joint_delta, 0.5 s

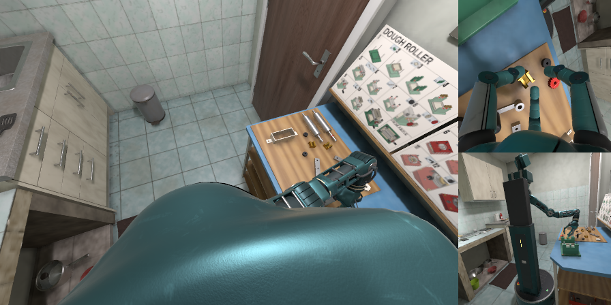R joints 81 41 52 -34 -103 -129, 96 -417 66, -4 53 -85, 83 48 27, 40, tips 0 -28 153, 24 14 152, -25 14 153. Torso joints 725. Base. Camera 91 -22 781, 45 -16 -88, -34 -94 0

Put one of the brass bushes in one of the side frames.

R488516406507561557501t500500500i500500500m500500500
